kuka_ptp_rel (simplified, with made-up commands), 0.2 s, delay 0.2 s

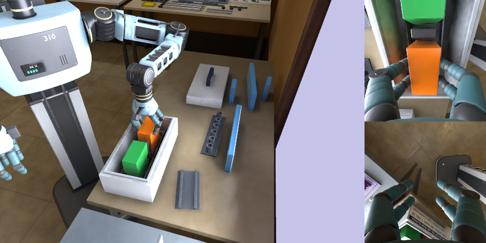R joints 84 64 -81 131 90 -95 -109, 362 -201 190, 0 0 -100, -100 6 0, 41, tips 19 -29 131, 19 29 131, -19 29 131, -19 -29 131. L joints 64 63 -75 127 -105 91 -80, 377 215 115, 0 1 -100, -79 -61 -1, 42, tips 19 27 130, 19 -31 131, -19 -30 131, -19 28 130. Torso joints 710. Base. Camera 984 -86 735, -60 45 -66, 60 80 0

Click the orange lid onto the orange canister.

L: GRIP(43.1)
L: SET_thumb({thumb_x 0.0, thumb_y 20.2, thumb_z 6.0})
L: SET_index({index_x 0.0, index_y -31.2, index_z 10.0})
L: SET_middle({middle_x 0.0, middle_y -31.1, middle_z 10.0})
L: SET_ring({ring_x 0.0, ring_y 30.2, ring_z 10.1})
